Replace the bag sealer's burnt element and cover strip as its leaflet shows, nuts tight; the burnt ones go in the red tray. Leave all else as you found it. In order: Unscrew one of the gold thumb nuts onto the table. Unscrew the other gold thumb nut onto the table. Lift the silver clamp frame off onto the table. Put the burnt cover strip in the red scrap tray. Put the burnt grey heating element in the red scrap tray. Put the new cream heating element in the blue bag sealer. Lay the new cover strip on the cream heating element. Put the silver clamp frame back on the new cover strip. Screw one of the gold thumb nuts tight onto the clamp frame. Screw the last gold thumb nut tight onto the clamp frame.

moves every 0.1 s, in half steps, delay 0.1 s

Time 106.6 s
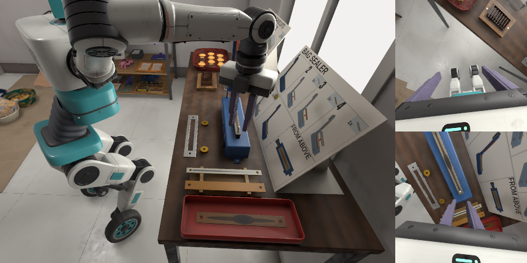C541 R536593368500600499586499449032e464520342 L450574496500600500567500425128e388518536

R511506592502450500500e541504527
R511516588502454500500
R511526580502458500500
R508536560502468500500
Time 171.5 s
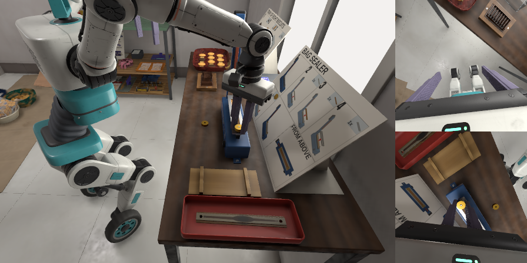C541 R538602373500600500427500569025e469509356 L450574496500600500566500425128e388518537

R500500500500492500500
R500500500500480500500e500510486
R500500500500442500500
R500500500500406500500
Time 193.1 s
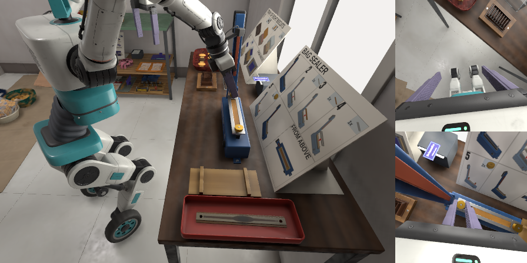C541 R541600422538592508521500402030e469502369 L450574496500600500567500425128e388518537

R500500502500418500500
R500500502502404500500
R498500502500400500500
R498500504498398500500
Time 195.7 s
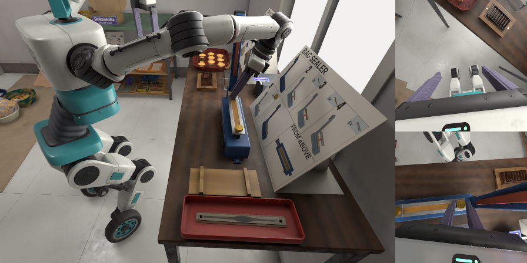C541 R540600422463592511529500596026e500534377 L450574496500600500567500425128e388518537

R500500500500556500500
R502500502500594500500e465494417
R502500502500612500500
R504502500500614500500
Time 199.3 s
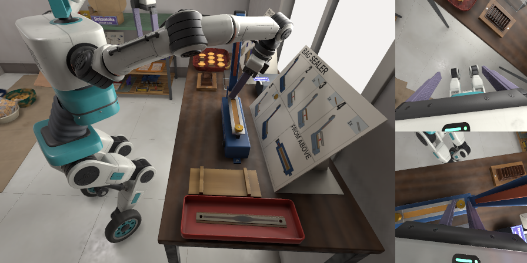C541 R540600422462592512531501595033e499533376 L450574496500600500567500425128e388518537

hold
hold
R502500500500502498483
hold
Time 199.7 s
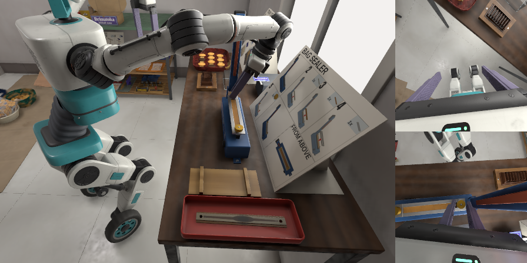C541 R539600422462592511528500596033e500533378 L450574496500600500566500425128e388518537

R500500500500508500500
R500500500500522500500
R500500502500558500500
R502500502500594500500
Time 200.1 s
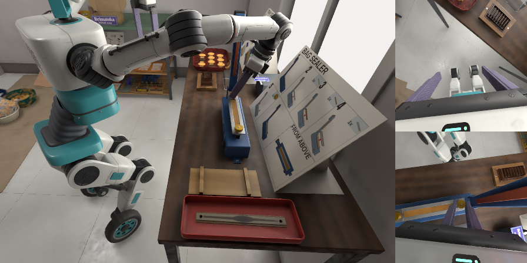C541 R540600422465592515540500591025e499533376 L450574496500600500567500425128e388518537

R502500502502610500500
R504502500500614500500
R504502502500612502500
R504502502502610502500e446500434
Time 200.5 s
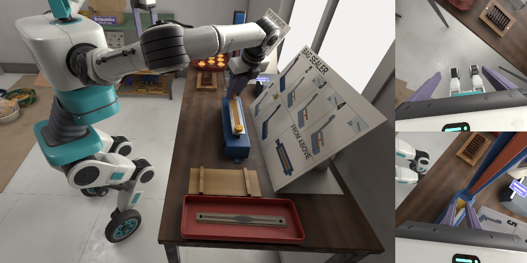C541 R540600422488592536595499532025e489534355 L449574496500600500566500425128e388518537

R504502502502608502500
R504502500500608502500
R504502496500608502500
R504502496500606502500e454382568
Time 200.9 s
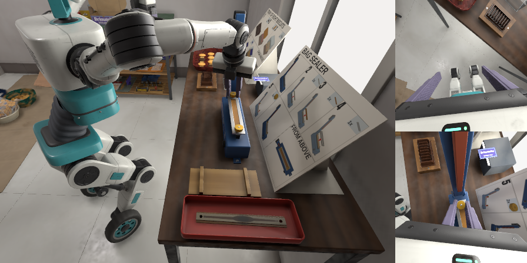C541 R540600423519592534588499452024e477528346 L449574496500600500567500425128e388518537

R502502496500598502500
R502502496500588502500
R500502496500580502500e485438599
R500500498500554502500e498474556
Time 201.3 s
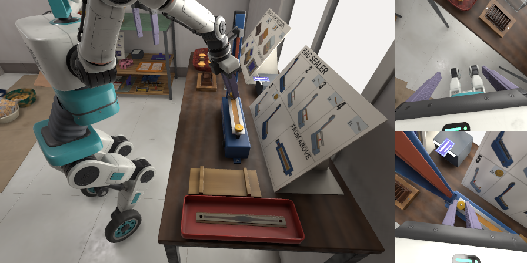C541 R541600422538592514535500406024e469504364 L449574496500600500567500425128e388518537

R500500498500522502500
hold
hold
R500500500500500502510e506508490
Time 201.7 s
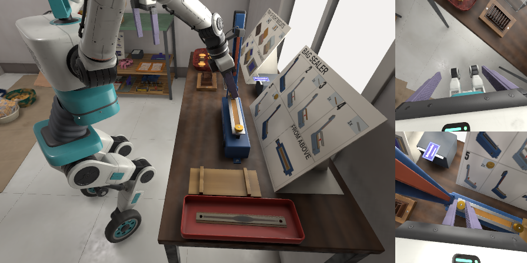C541 R541600422539592508519500402024e468500372 L450574496500600500567500425128e388518536

R500502500500498502509e509512482
R498502500500492502500e509516472
R500500500500480500500e511526458
R500498500500450500500
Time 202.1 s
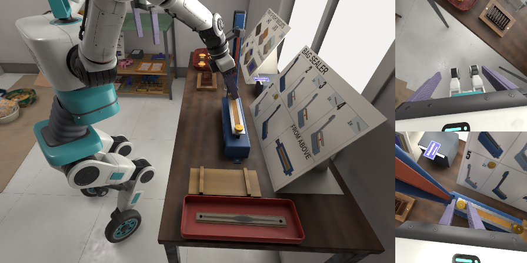C541 R541601422538592509524500403034e469503369 L450574496500600500566500425128e388518537

R500500502500418502500
R500502502500404502500
R500502502500400500500
R498500502500398498500
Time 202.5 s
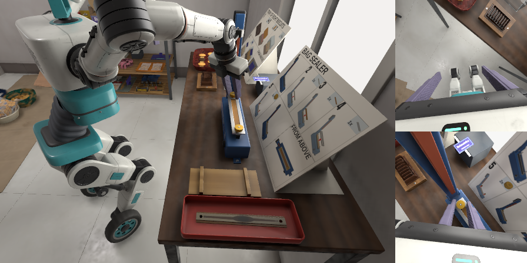C541 R541601422525592529575501434033e474520349 L450574496500600500566500425128e387518537

R496500502500394500500
R498502500498394500500
R498502500500396500500
R496500500500398500500
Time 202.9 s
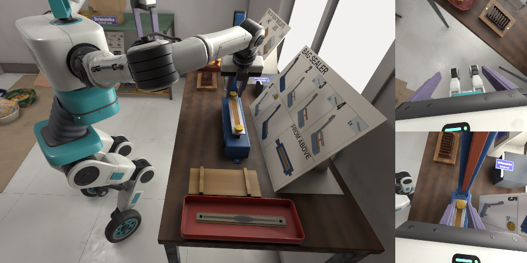C541 R540601422497592539600501507033e484538346 L450574496500600500567500425128e387518537

R498500500500394498500
R498502500500388498500
R498502500500388500500e544480611
R498502500500396500500
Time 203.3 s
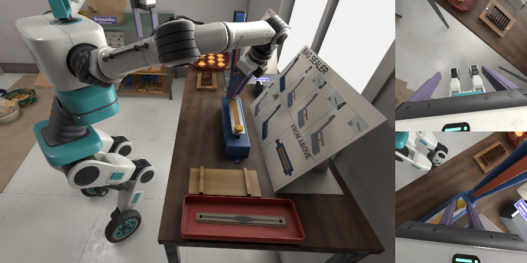C541 R540600422469592524563500577033e495534364 L450574496500600500566500425128e388518537

R500500500500432500500
R500502498500474500500
R500502498
hold
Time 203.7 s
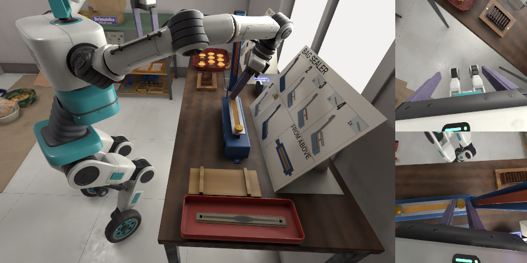C541 R539601422462592510527501596033e500533379 L450574496500600500566500425128e388518537

R502500500500502498483
hold
R500500500500502500500
R500500500500508500500
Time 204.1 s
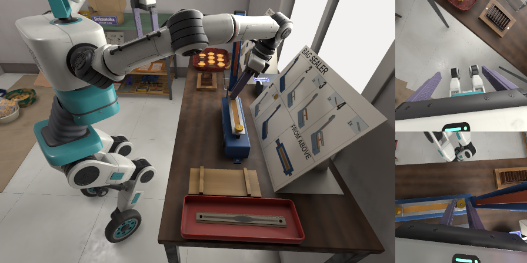C541 R540601422463592511528500596033e500533378 L450574496500600500566500425128e388518537

R500500500500518500500
R500500500500554500500
R502500502500592500500
R502500502500610500500
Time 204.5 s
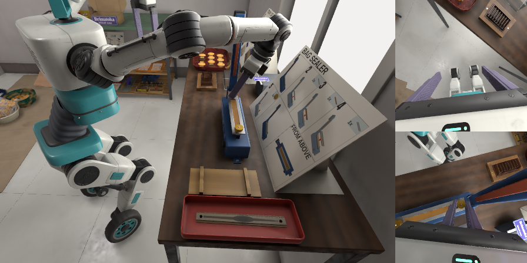C541 R540601422468592521555500583026e498533373 L450574496500600500567500425128e388518537

R504500500500614500500
R504500500500612500500
R504500502500610500500e446504430
R504500502502608500500e444472458
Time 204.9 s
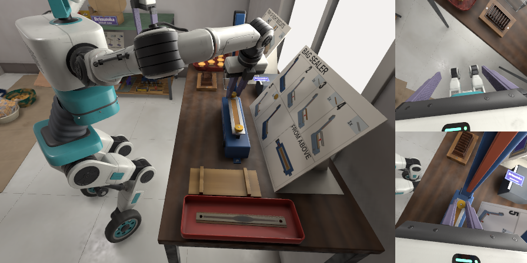C541 R540601422495592538599500514026e487535351 L449574496500600500566500425128e388518537

R504500500502608500500
R504500500502606500500
R504500498500604502500
R504500498500600502500e463384595
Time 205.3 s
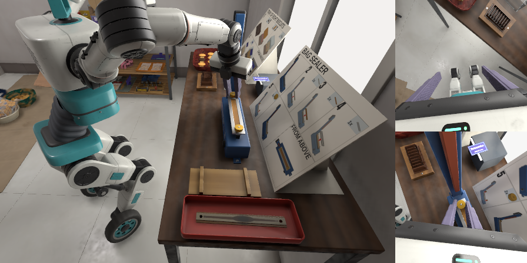C541 R540601422528592528572500430026e472516352 L449574496500600500567500425128e388518536

R504500498500590502500
R504500498500582502500e484432603
R504500500500558500500e496468560
hold
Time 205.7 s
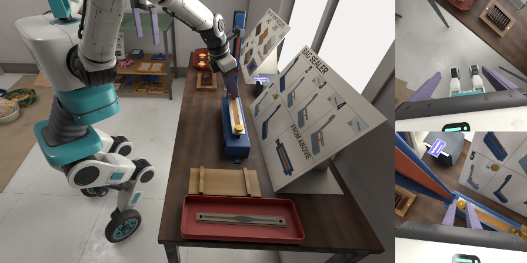C541 R541601422538592509524500403025e468502369 L449574496500600500567500425128e388518537

hold
hold
R502500500500500500510
R502500500500498500507e505510484
R502500500502492500500e509518470
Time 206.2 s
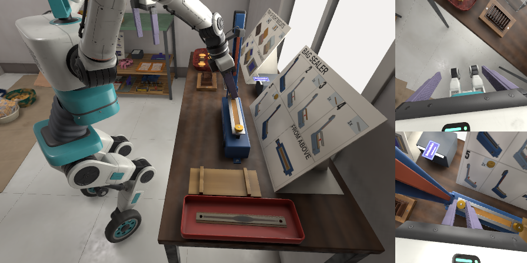C541 R541601422538592507519499402025e469502370 L450574496500600500566500425128e388518537

R502500500502480500500e509526458
R502500500500450500500
R500502502500418500500
R500502502500404500500
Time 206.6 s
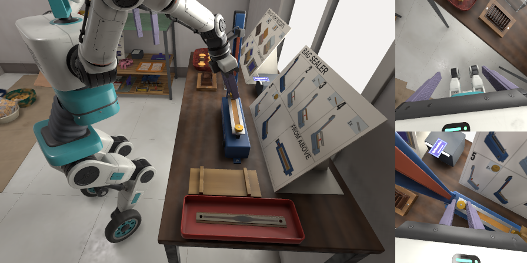C541 R541600422536592515538500408032e471507361 L450574496500600500567500425128e387518537

R498502502500400500500
R498500502500398500500
R498500502500394500500
R496502500500394500500
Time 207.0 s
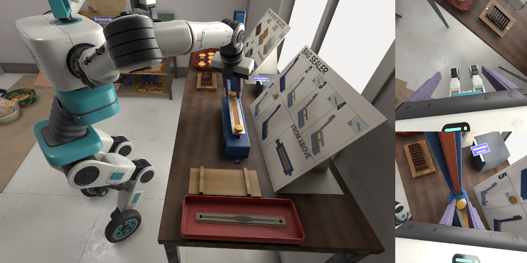C541 R541601422516592536591500458032e478531344 L450574496500600500566500425128e387518537

R496502498500396500500
R498500500500398498500
R498500502500394498500
R498502500500390498500
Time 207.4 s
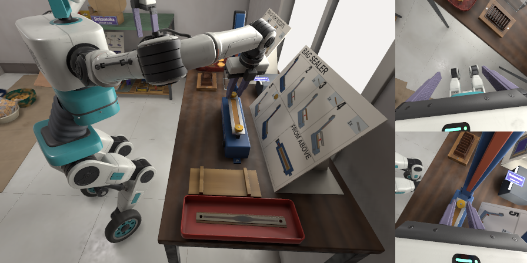C541 R540601422486592537594501535032e489537353 L450574496500600500566500425128e387518537

R498502500500388500500
R498502498500394500500
R498502500500432500500
R500502498500476498500
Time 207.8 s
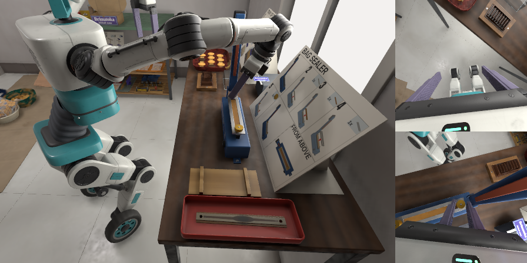C541 R540601422463592515538500593032e499534375 L450574496500600500566500425128e388518536

R500500498500496498500
hold
R502500500500500500483
R502500500500502500500
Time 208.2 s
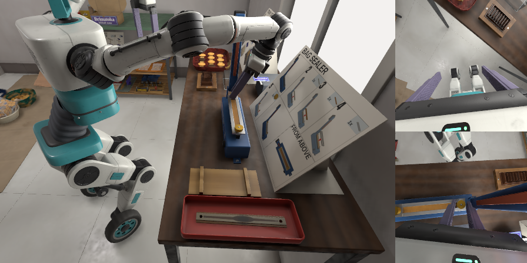C541 R539601422462592510527500596032e500534378 L450574496500600500566500425128e388518537

R500500500500504500500
R500502500500508500500
R500502500500518500500
R500502500500554500500e480492453
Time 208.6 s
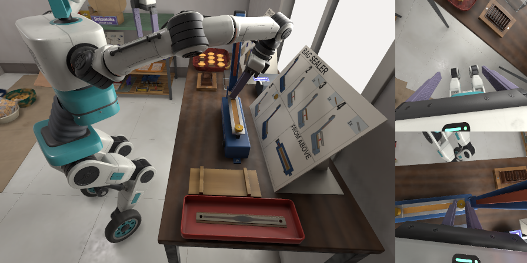C541 R540601422463592512530500595025e500534377 L450574496500600500566500425128e388518537

R502502502500592500500
R502502502500610500500
R502502500500612500500
R504502502500610500500
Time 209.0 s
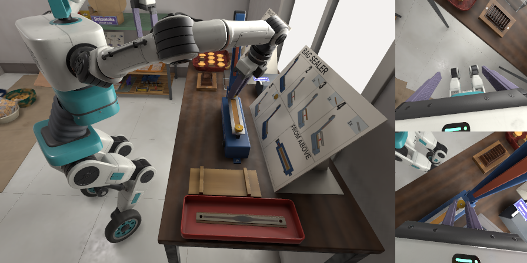C541 R540601422476592530579500562025e493533361 L449574496500600500566500425128e388518537

R504502502500610502500
R504502502500610502500e446474458
R504502500500608502500
R504502498502606502500e449402526
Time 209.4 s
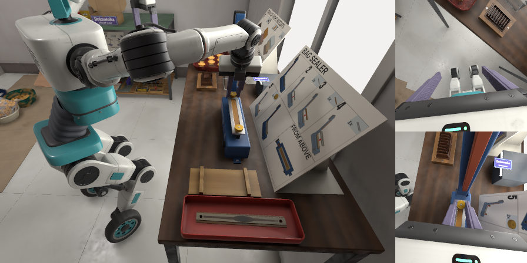C541 R540601422508592538599499483024e481533346 L449574496500600500566500425128e388518537

R504502498502606502500
R504502498500600502500
R502500498500590502500
R502500498500582502500e484434601
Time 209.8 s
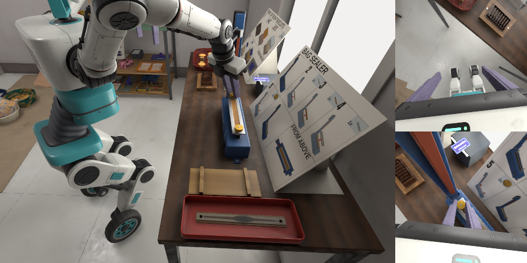C541 R541601422533592523557500418024e470509358 L449574496500600500567500425128e388518537

R502500498500556502500e498470560
R502500500500524500500
hold
hold
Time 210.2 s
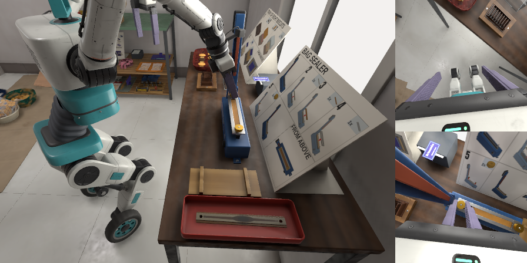C541 R541601422538592508519500402024e468500372 L450574496500600500566500425128e388518537

R500500500500498500510e506510488
R500500500500496500509e507514478
R500500500500492500500e509518474
R500500500500482500500e511524462
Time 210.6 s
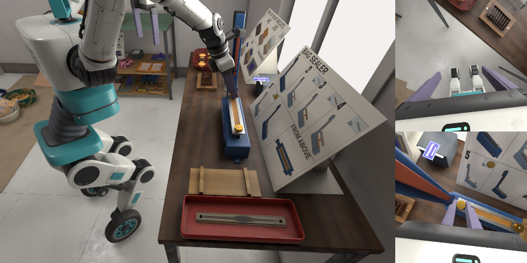C541 R541601422538592508520500402034e469502370 L450574496500600500566500425128e388518537

R500500500500450500500
R500500502500418500500
R500502502500404500500
R498502502500400500500
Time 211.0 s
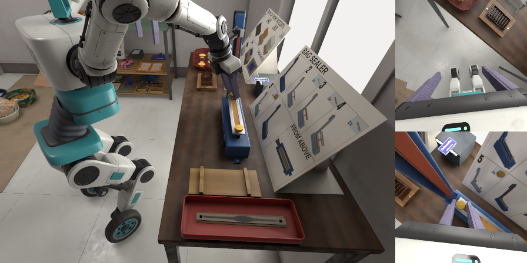C541 R541600422533592521554500416033e472513354 L450574496500600500567500425128e387518537

R498502502498398500500
R498502502498394500500
R498502500500394500500
R498502498500396500500
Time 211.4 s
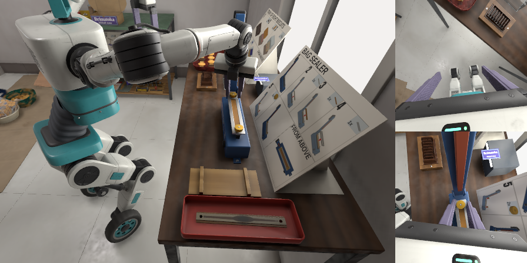C541 R540601423509592538597500477033e481536344 L450574496500600500566500425128e387518537

R496500498500398500500
R496500502500394498500
R498500502500388498500
R498502500500388500500
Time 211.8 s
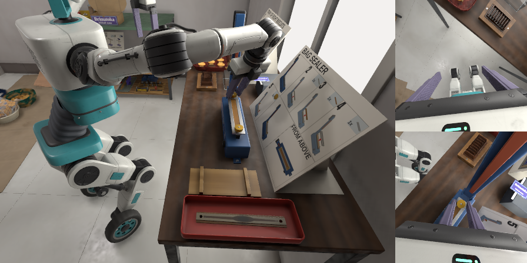C541 R540601422479592533585500553033e492536358 L450574496500600500567500425128e388518537

R498502500500396500500
R500502498500432500500
hold
R500502498500496498500
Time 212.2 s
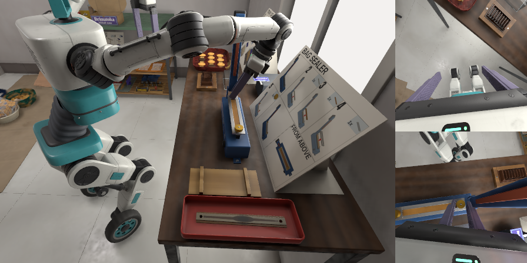C541 R540601422462592511529500596033e500534378 L450574496500600500566500425128e388518537

hold
hold
R502500500500502500483
R500500500500504500500
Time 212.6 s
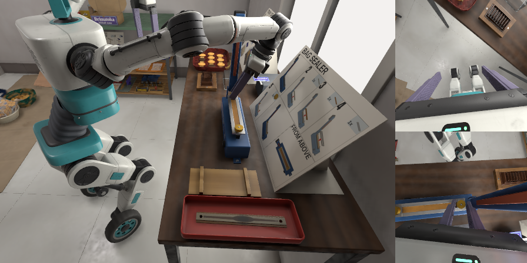C541 R540601422462592511527500596033e500534378 L450574496500600500566500425128e388518537

R500500500500508500500
R500500500500520500500
R500500502500558500500
R502500502500594500500e463494415
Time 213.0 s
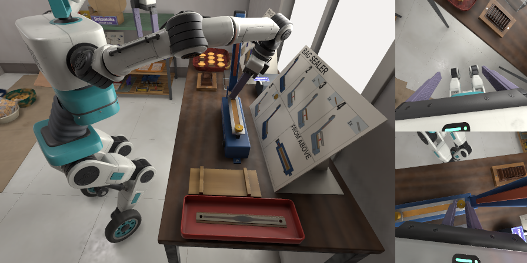C541 R540601422464592515540500592025e499534376 L450574496500600500567500425128e388518537

R502500502500610500500
R502500500500614500500
R504500500500612500500
R504500502502608502500e446502434
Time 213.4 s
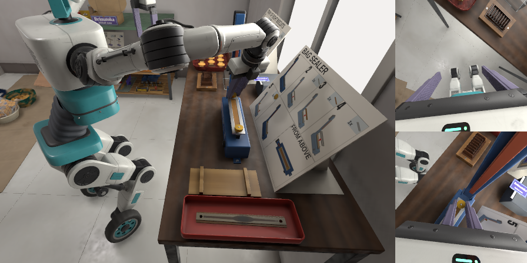C541 R540601422488592536595499532025e489534355 L450574496500600500567500425128e388518537

R504500502502608502500
R504500502500608500500
R504500500500608500500
R504500496502606502500e454384566
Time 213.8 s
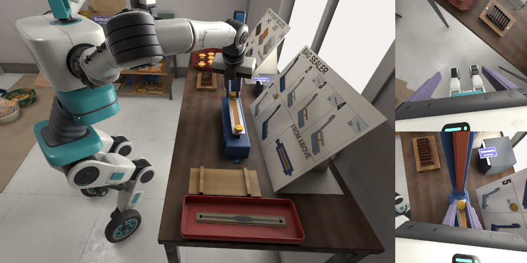C541 R540601423519592534588499452024e477528346 L449574496500600500567500425128e388518536

R502500496502598502500
R502500496500588502500
R502500496500582502500e485436599
R500500498500554502500e498472556
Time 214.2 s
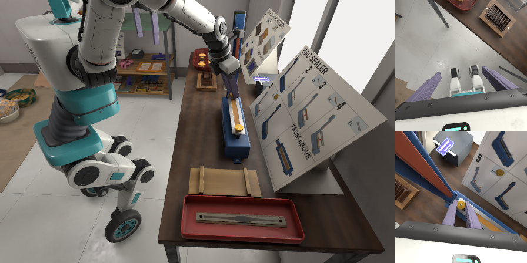C541 R541601422537592514535500406024e469504365 L449574496500600500567500425128e388518536

R500500498500522502500
hold
hold
R500500500500498500510e506508488
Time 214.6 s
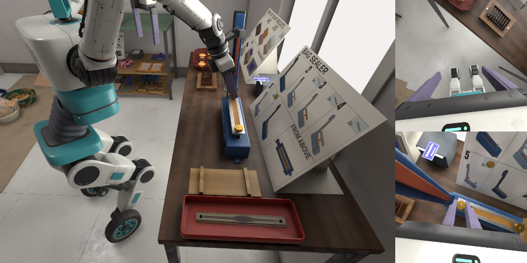C541 R541601422539592507519500402024e468500372 L450574496500600500567500425128e388518537

R500500500500496502509e507514480
R500500500500492502500e509518472
R500500500500482500500e511526460
R500500502500450500500
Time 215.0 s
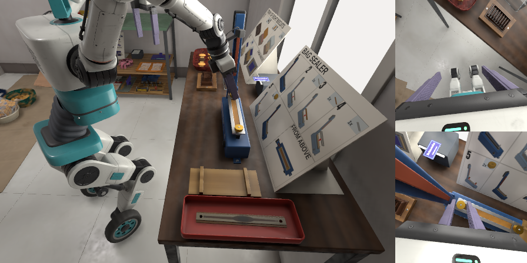C541 R541601422538592509524500403033e469503369 L450574496500600500566500425128e388518537

R500500502500418500500
R500500502500404500500
R498502502500400500500
R498502502500398500500
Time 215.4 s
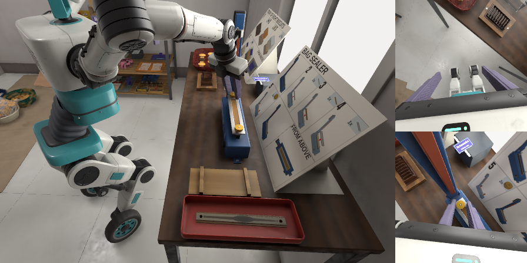C541 R541601422526592529575500434033e474520349 L450574496500600500566500425128e387518537

R498502502500394500500
R496502500498394500500
R496502498498396500500
R498500498500398500500
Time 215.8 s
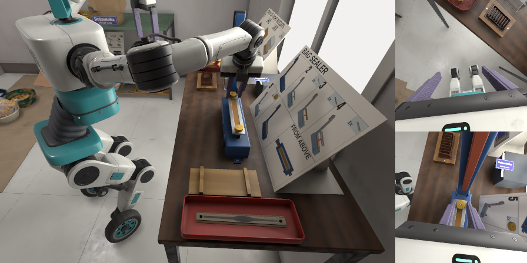C541 R540601422497592539600501507033e484539346 L450574496500600500567500425128e387518537

R498498500500394498500
R498500500500388498500
R498502500500388500500e546482610
R498504500500396500500
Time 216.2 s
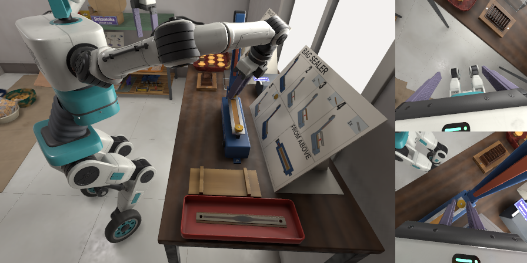C541 R540601422470592524563500577033e495535364 L450574496500600500566500425128e388518536

R500502500500432500500
R500500500500474500500
hold
hold
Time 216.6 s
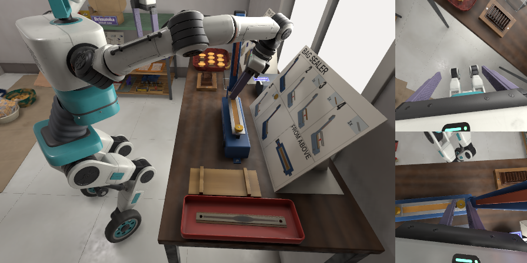C541 R539601422462592510527500596033e500534379 L450574496500600500566500425128e388518537

R502502498500502498483
R502502498500504500500
R500500500500508500500
R500500502500520500500
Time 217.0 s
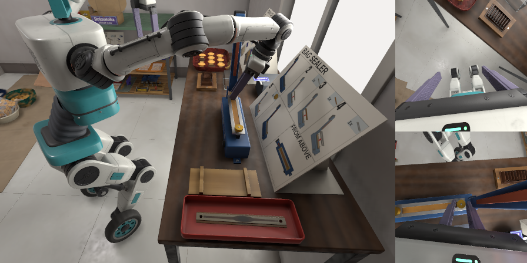C541 R540601422462592511529500596028e500534378 L450574496500600500566500425128e388518537

R500500502500558500500
R500500502500594500500
R502500502500610500500
R502500502500614500500
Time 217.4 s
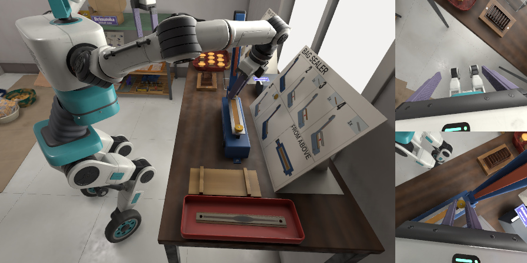C541 R540601422473592528573500569025e495533367 L450574496500600500566500425128e388518537

R502500502500612500500e445512412
R504500502502610500500e444496434
R504500502502608502500
R504500502502608502500
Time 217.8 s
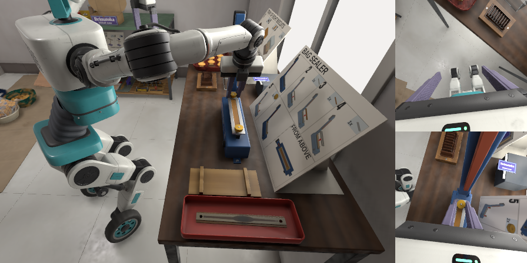C541 R540601422504592538600499491025e483534348 L449574496500600500567500425128e388518537

R504500502502608500500
R504500500500606500500e454382568
R504500498500598502500
R504500498500588502500
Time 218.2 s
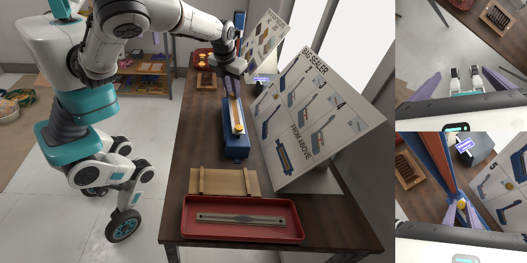C541 R541601422531592524563499422025e472515353 L449574496500600500567500425128e388518536

R502500498502580500500e483434599
R502500498500554500500e494470558
hold
R502500500500504500500
